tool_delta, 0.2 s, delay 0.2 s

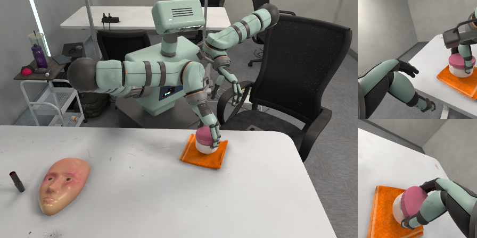R 87 538 615, 0 100 0, 48 0 -88, 64, tips 11 2 105, 19 78 106, 4 78 105. L 151 497 762, -25 86 -44, -77 9 63, 70, tips 13 2 104, 18 -81 105, 4 -81 105. Camera 603, 0 61 80, 100 0 0

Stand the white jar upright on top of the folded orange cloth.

R501499519500500500485t501525499i499484500m500489499 L500500500500500500499t499500500i500501500m500500500
